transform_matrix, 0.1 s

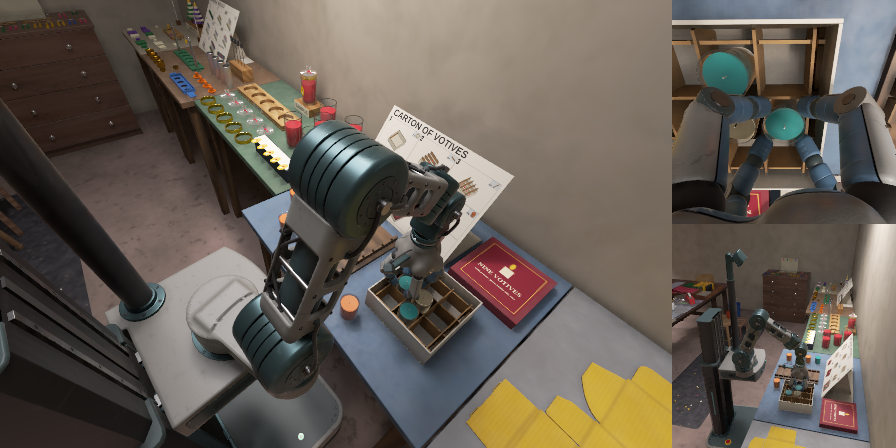R 434 -175 67, 0 -1 -100, 76 66 -1, 44, tips 0 -31 157, 32 0 157, 0 32 157, -31 0 157. Base. Camera 18 -337 694, 48 49 -73, 74 -67 4
matrix: -0.655 0.756 -0.003 0.434 0.756 0.655 -0.008 -0.175 -0.004 -0.007 -1.000 0.067; gripper: 0.044; thumb: 0.000 -0.031 0.157; index: 0.032 0.000 0.157; middle: 0.000 0.032 0.157; ring: -0.031 0.000 0.157
base: 0.000 0.000 0.000

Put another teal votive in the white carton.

matrix: -0.655 0.755 -0.003 0.434 0.755 0.655 -0.008 -0.175 -0.004 -0.007 -1.000 0.067; gripper: 0.050; thumb: 0.000 -0.035 0.157; index: 0.035 0.000 0.157; middle: 0.000 0.034 0.157; ring: -0.034 0.000 0.157
